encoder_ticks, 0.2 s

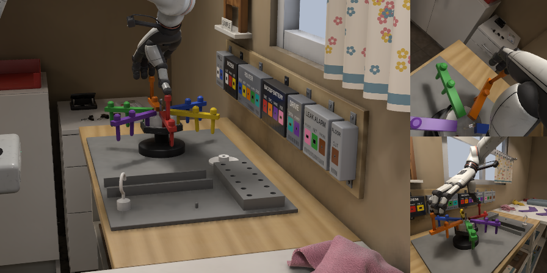R joints 7 17 95 5 98 -145, 550 58 179, 0 -2 -100, -15 99 -2, 136, tips 21 -53 149, 29 184 148, 6 185 148, -17 186 142, -45 180 115. Torso joints 443. Base. Camera 243 -1760 583, 23 93 -28, 97 -24 0
2129,2239,3131,2106,3158,396,136,21,-53,149,29,184,148,6,185,148,-17,186,142,-45,180,115,443,0,0,2048

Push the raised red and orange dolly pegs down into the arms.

2149,2252,3142,2136,3165,355,136,21,-53,149,29,184,148,6,185,149,-17,186,143,-45,180,115,443,0,0,2048
